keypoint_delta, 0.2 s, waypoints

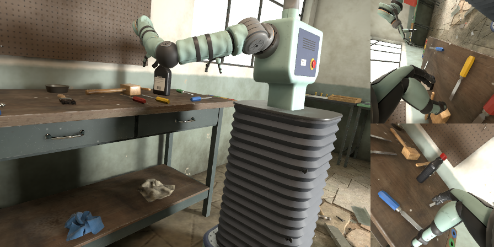R 171 22 1522, 0 100 0, -82 0 58, 81, tips 13 -10 103, 18 89 104, 3 90 105. L -176 19 1264, -33 88 34, -73 0 -69, 46, tips 12 -10 104, 18 -68 105, 4 -69 105. Base. Camera 1085, 2 23 97, 100 -9 0

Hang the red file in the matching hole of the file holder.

R500501500500500500500501500t500500500 L497504499498499497504499503t500500500i500500500m500500500 B500500500
